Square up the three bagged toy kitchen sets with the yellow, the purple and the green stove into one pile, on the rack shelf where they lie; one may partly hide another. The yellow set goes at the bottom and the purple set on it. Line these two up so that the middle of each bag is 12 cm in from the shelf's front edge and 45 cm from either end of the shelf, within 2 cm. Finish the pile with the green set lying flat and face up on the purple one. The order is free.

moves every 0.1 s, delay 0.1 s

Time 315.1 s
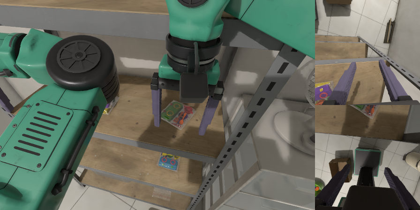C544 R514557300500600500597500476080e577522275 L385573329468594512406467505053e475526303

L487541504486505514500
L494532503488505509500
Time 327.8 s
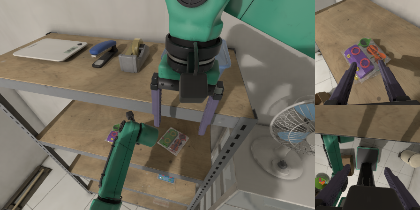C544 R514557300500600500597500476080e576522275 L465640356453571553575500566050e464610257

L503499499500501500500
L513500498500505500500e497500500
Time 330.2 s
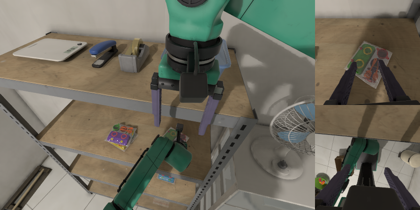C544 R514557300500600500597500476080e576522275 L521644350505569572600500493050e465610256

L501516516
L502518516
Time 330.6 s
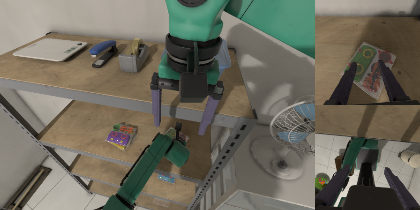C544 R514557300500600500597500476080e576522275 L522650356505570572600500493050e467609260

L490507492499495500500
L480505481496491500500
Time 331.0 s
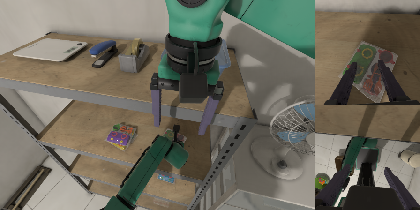C544 R514557300500600500597500476080e576522275 L518653355501571571600499500049e466609258

L466505469492485499500
L465505468492484499500
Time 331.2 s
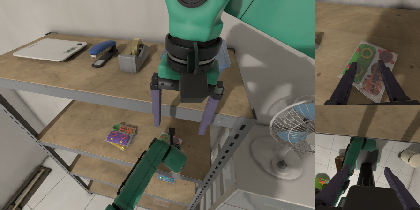C544 R514557300500600500597500476080e576522275 L510653347493574567599499512049e464611251

L464505468492484499500
L465505469492485499500
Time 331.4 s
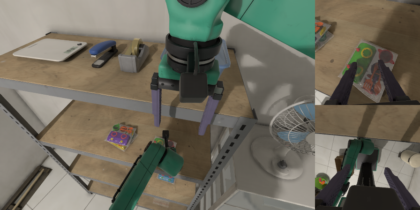C544 R514557300500600500597500476080e576522275 L503653341487577562597498523049e463611246

L469505472492486499500
L474503476493488500500e496499487
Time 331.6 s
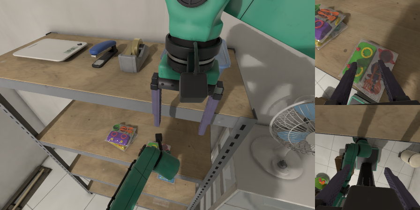C544 R514557300500600500597500476080e576522275 L497653335482580557594498533049e462611242

L483494483
L490484490499499502500
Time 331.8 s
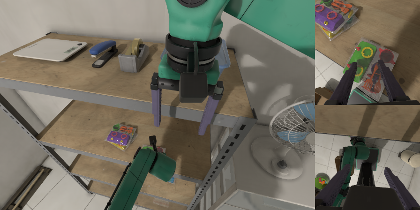C544 R514557300500600500597500476080e576522275 L492653331478582553592499539049e461610240

L493484491502506506500
L493490489505512510500
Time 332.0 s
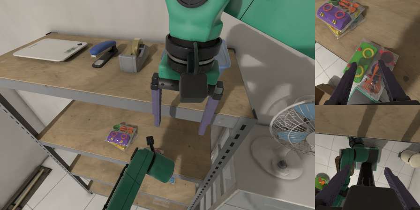C544 R514557300500600500597500476080e576522275 L491649329478582553593501538050e459610238

L491494487507517514500
L490495486509520516500
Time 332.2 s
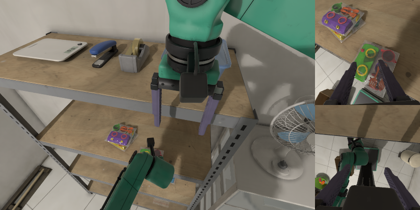C544 R514557300500600500597500476080e576522275 L490648327477579557595506531050e457610236

L490496485509521517500
L490496485509522517500e457490493
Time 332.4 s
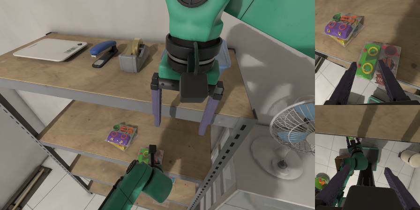C544 R514557300500600500597500476080e576522275 L487647324477570568597519513050e444608232

L491496486509522517500
L491496486509522517500
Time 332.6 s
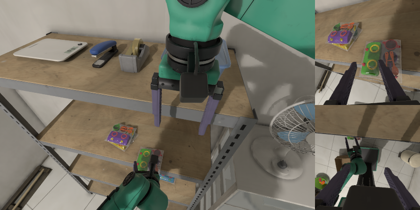C544 R514557300500600500597500476080e576522275 L485646321481562576595531498050e435605231

L492496485510522517500
L493496484510522517500
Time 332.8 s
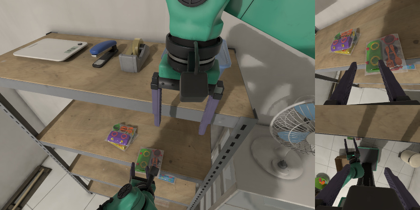C544 R514557300500600500597500476080e576522275 L483645318487555583589543485050e426601230

L494498486509522517500
L496501488509521517500
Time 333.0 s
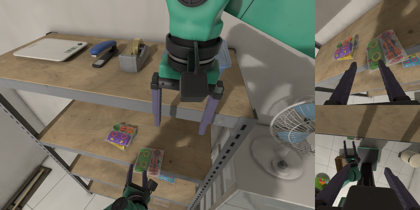C544 R514557300500600500597500476080e576522275 L482645314495547588579556474050e418596231

L499504492510521517500
L501507496510522517500
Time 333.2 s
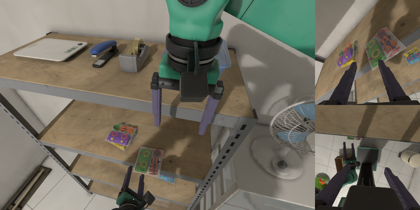C544 R514557300500600500597500476080e577522275 L481645312504541591566567467050e414593232

L503509498509522517500
L504510498509522517500
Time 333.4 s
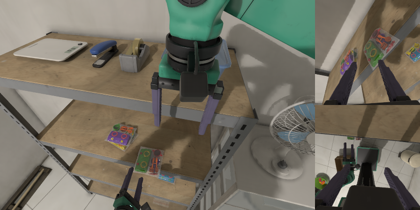C544 R514557300500600500597500476080e576522275 L482647312515535592550578462050e410590235

L504510498509522517500
L504509497509521516500
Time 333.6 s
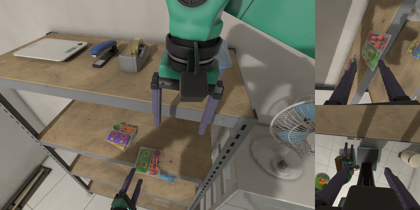C544 R514557300500600500597500476080e576522275 L482649311526531591533586461050e408588238

L504509497508520515500
L503509497507518514500
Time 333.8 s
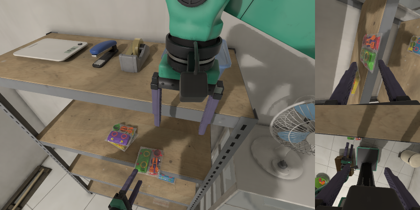C544 R514557300500600500597500476080e576522275 L483651311534530589520590462050e407587240

L502507498506514511500
L502505498504510508500
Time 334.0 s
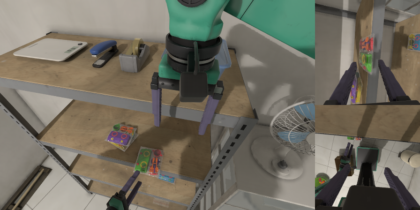C544 R514557300500600500597500476080e577522275 L484653311543529585505594466050e405586242

L501502498502505504500
hold
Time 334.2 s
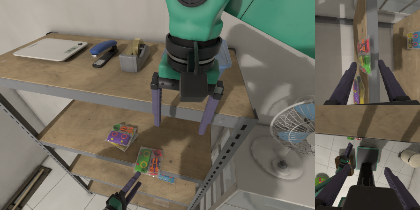C544 R514557300500600500597500476080e577522275 L484655310549529582496595469050e405585244

hold
L501499499
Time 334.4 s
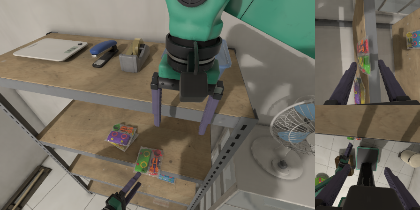C544 R514557300500600500597500476080e576522275 L484655310549529582495595469050e404585244

L501499500
L505500506
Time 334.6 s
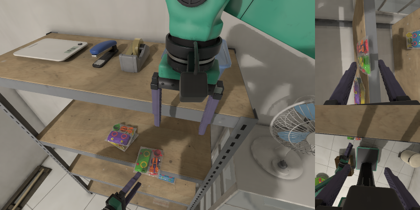C544 R514557300500600500597500476080e576522275 L484655310549529582495595469050e404585244

L508502512500501500496
L510503516500502500500
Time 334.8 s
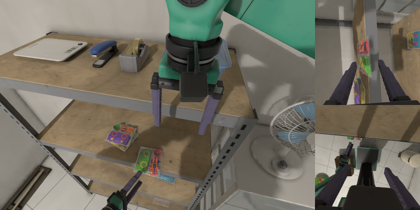C544 R514557300500600500597500476080e577522275 L485655313549529582495595469050e405586244

L511503517500502500494
L510503516
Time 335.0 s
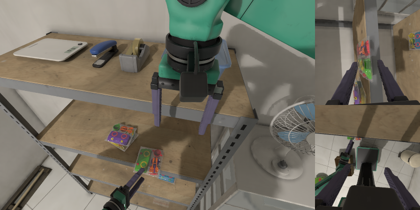C544 R514557300500600500597500476080e576522275 L488656317551529581495595470044e407589245

L509502513500501501500
L505501507
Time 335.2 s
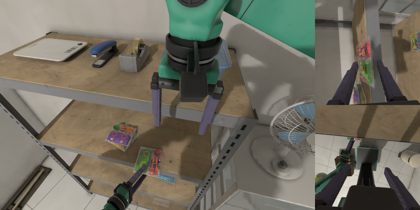C544 R514557300500600500597500476080e576522275 L490657320551529581495595470044e408590246

hold
hold
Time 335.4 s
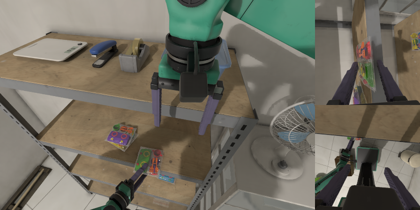C544 R514557300500600500597500476080e576522275 L490657321551529581494595470044e409591247

L500499499500500500466
hold
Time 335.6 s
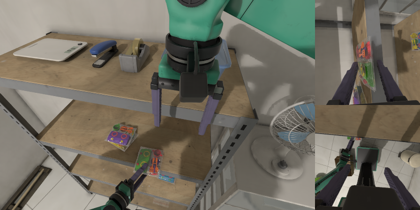C544 R514557300500600500597500476080e576522275 L490657321551529581494595470039e409591247

hold
hold
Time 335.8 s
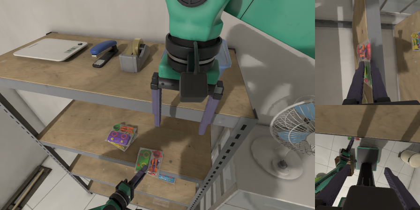C544 R514557300500600500597500476080e576522275 L490656322551529581494595470014e409591247

L500499498500500500500
L501488499501500500500
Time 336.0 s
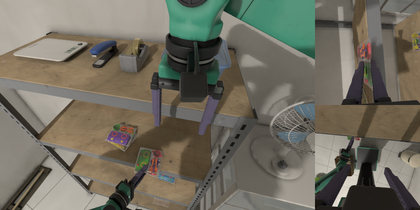C544 R514557300500600500597500476080e576522276 L490656322551528581494595470015e409591247

L501474500503500499494
L501461502505500499504e486483508
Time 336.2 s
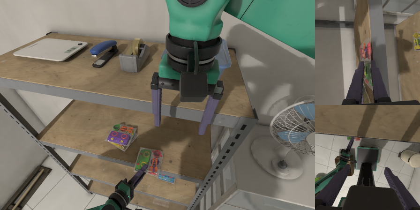C544 R514557300500600500597500476080e576522275 L491651322551527582495596472013e407589247

L501454502507500499500
L501456501507500498500
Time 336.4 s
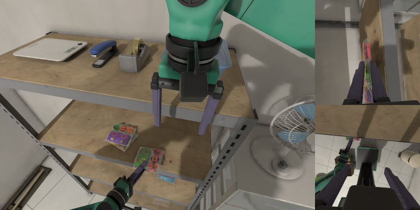C544 R514557300500600500597500476080e576522275 L491641322551523583495597476013e404584249

L501465500506500498500
L501479500
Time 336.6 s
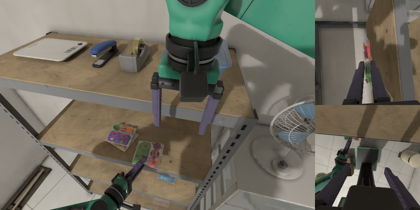C544 R514557300500600500597500476080e577522275 L491635322552520583496598479013e402582250

hold
L501498500
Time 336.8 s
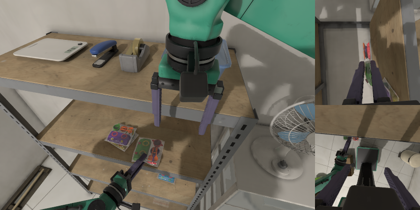C544 R514557300500600500597500476080e576522275 L491632323552518584497598481013e401580251

hold
hold
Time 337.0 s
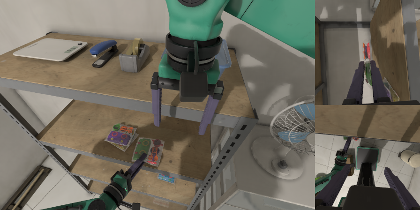C544 R514557300500600500597500476080e576522275 L491632323552518584497598481013e401580251

hold
hold
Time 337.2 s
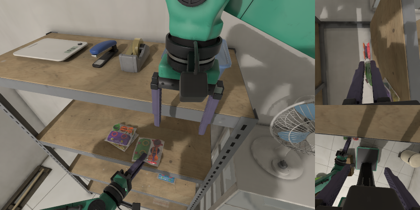C544 R514557300500600500597500476080e576522275 L491632323552518584497598481013e401580251

L497500504500495500500
L493500510501490500500
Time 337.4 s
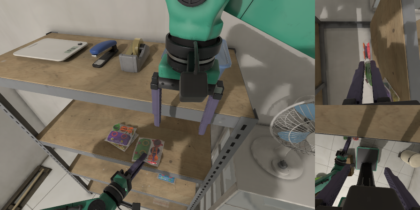C544 R514557300500600500597500476080e576522275 L491632323551518584497598481013e401580251

L491500515501486500500
L489500518500484500500
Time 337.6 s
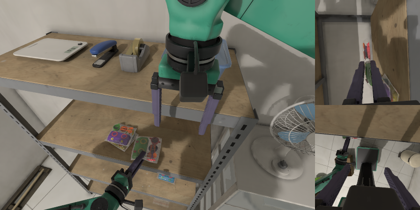C544 R514557300500600500597500476080e577522275 L488632327541517590499598482013e404584249

L488500518500483500500
L488500517500482501500
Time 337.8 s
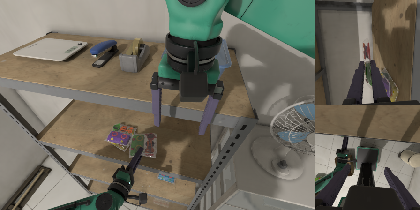C544 R514557300500600500597500476080e576522275 L486632330532517593501598481013e405586248

L488500516500482501500
L488500516500482500500
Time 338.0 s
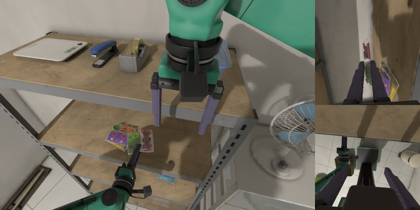C544 R514557300500600500597500476080e576522275 L483632335515517597504598482013e412593247

L488500516500482500500
L488500515500482500500
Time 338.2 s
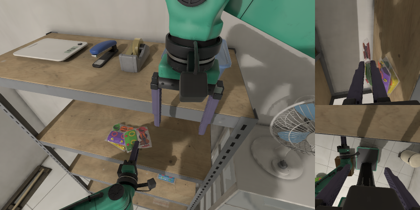C544 R514557300500600500597500476080e576522275 L480632338505517598506598482013e414596246

L489500514500482500500
L489500514500483500500
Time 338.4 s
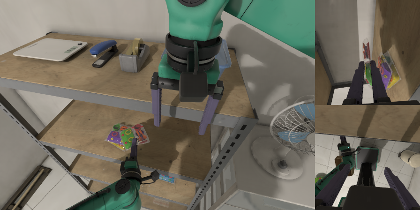C544 R514557300500600500597500476080e576522275 L477633343488517598509598484013e423602246

L488499514500483500500
L488499514500482500500e530512511
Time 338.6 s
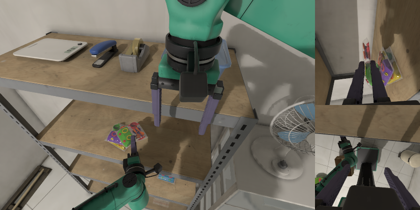C544 R514557300500600500597500476080e576522275 L475633345479517596510598485013e426604246

L488500514500482500500
L489500514500482500500
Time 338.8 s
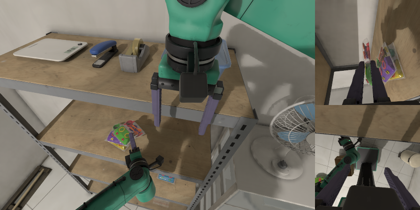C544 R514557300500600500597500476080e576522275 L472633349466517592512598486013e433607249

L489500513500482500500
L489500513500483499500
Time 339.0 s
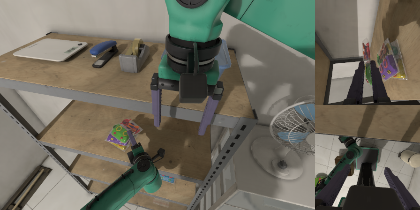C544 R514557300500600500597500476080e576522275 L470633352453517587514598488013e440609251

L488500513500483499500
L489500513499483500500
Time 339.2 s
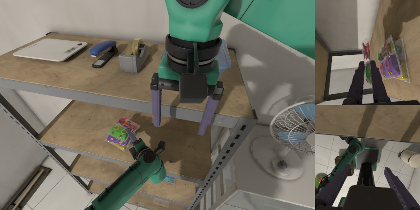C544 R514557300500600500597500476080e576522275 L467634355443517580516598490013e447610255

L489504513499483498500
L491509511499485496500
